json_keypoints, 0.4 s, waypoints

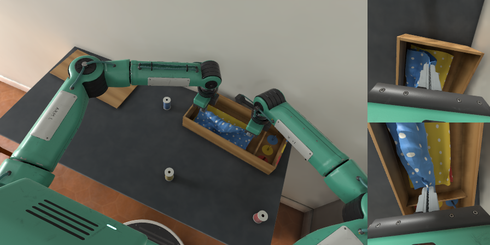R 643 -233 935, 5 -1 -100, 99 -15 5, 2. L 672 -30 938, 6 -1 -100, 99 -15 6, 2. Base. Camera 134 -127 1706, 49 16 -85, 38 -92 5
{"right": {"points": [637.0, -232.0, 1054.9, 632.5, -231.1, 934.5, 654.5, -234.4, 935.7]}, "left": {"points": [664.3, -28.8, 1057.3, 682.6, -31.7, 938.2, 661.0, -28.4, 936.8]}, "base": [0.0, 0.0, 0.000]}

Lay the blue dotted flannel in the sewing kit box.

{"right": {"points": [669.2, -236.2, 1007.9, 664.3, -235.9, 886.6, 700.9, -241.3, 890.8]}, "left": {"points": [697.4, -34.8, 1011.2, 730.1, -39.3, 894.4, 693.9, -33.7, 889.9]}, "base": [0.0, -0.2, 0.000]}
